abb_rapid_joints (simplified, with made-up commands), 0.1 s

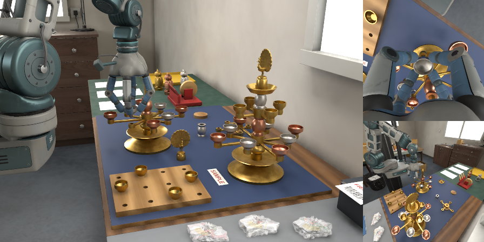R joints 57 -103 15 116 0 49 -29, 390 110 162, 0 0 -100, 26 97 1, 35, tips 0 -27 157, 27 0 157, 0 27 157, -27 0 157. Torso joints 586. Base. Camera 270 -872 460, 25 91 -33, 96 -27 0
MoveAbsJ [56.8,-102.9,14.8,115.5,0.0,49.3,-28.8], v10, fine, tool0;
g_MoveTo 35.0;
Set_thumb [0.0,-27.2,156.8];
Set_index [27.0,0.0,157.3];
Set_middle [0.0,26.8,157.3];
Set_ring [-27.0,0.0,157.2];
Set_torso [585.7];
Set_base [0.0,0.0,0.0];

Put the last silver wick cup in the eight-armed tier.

MoveAbsJ [56.7,-102.8,16.7,116.6,0.0,46.4,-28.8], v100, fine, tool0;
g_MoveTo 20.1;
Set_thumb [0.0,-19.8,154.3];
Set_index [14.7,0.0,152.0];
Set_middle [0.0,14.5,152.1];
Set_ring [-14.7,0.0,151.8];
Set_base [0.2,0.0,0.0];
